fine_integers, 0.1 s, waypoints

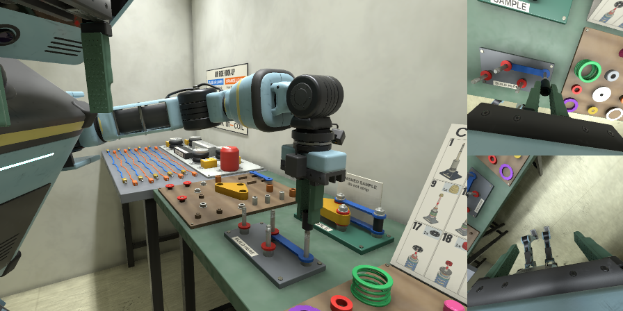R 398 -169 311, 0 0 -100, 0 -100 0, 110. L 646 103 103, 0 0 -100, 55 -83 0, 19. Base. Camera 558 -380 317, -9 97 -22, 100 9 -1
39820,-16852,31053,-31399,43,15,11000,64609,10262,10279,30061,9093,-10,1870,0,0,0

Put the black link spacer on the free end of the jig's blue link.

39814,-16846,31064,-31397,49,9,11000,64698,10277,9721,30127,9049,-62,42,19,-47,-6
